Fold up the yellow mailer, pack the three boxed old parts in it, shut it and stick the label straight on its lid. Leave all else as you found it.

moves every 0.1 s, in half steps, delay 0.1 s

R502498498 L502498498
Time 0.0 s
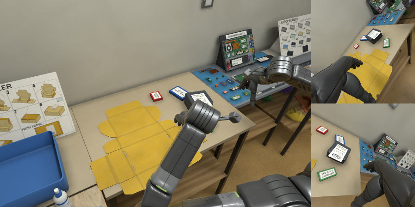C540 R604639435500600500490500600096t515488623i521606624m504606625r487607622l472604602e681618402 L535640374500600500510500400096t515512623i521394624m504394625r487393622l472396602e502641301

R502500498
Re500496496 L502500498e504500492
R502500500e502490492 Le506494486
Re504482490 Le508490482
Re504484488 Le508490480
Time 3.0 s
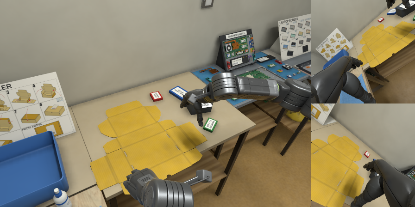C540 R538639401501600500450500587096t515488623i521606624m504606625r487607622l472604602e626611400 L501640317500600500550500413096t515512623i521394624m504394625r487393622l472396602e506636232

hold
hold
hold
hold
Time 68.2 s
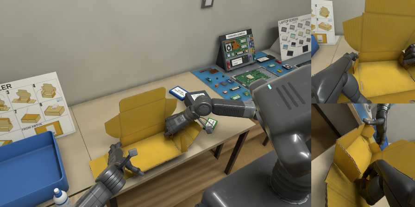C540 R522688416478593530414495450000t517536606i520550607m506545562r490543556l478541551e628640407 L481681376549576543563503422096t516537606i522370606m504369608r488369605l469376584e440637265

L518512510500490500500
L520514512500488500500t498499501
L520512516500486500500t497499501
L516512516498480500500i497504503
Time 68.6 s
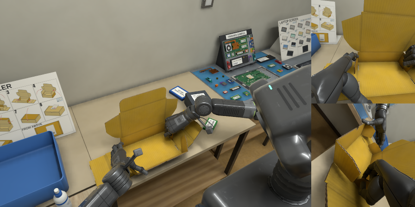C540 R522688416478593530414496450000t517536606i520550607m506545562r490543556l478541551e628641407 L484682377546576547568504426096t517537606i522368605m504369608r488369605l469376584e441641267

L514514518498476500500
L512514518500476502500t496498502i497505504
L512514518500474502500t495498502i497505504
L510516520500474502500t494497502i496506503
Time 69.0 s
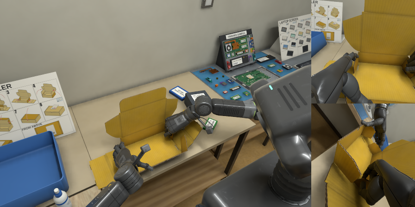C540 R522688416478593530414496450000t517536606i520550607m506545562r490543556l478541551e628641407 L487681380539576552577504437096t518538605i522368606m503369608r488369605l469376584e444648272

L510516522500472502500t493497503i496506503
L510516522500472504500m501501501
Ri505481480 L510516522502472504500t492496504
L510518522502472506500t491496504
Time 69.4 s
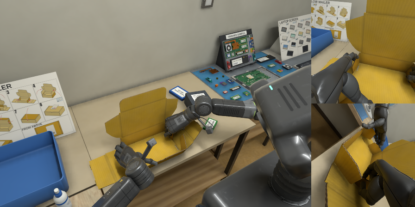C540 R522688416478593530414496450000t517536606i520550607m506545562r490543556l478541551e628641407 L488681383532576557587502450096t518538604i521371607m503369608r488369605l469376584e448655279

L510518520502472506500t490495504m502502501
L510516518500474506500i497503502
L508516514500480506500t490496503i497502501
Lt491496503i498501501
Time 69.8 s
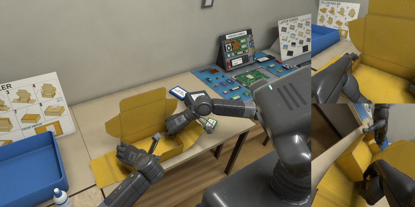C540 R522688416478593530414496450000t517536606i520550607m506545562r490543556l478541551e628641407 L489680386523576561593501464096t516536606i520373608m504369608r488369605l469376584e453661287

L506516506i498500500m502502501
hold
Lt500498502m501504502
Rt503516493i505481479 Lt502498501i497501500
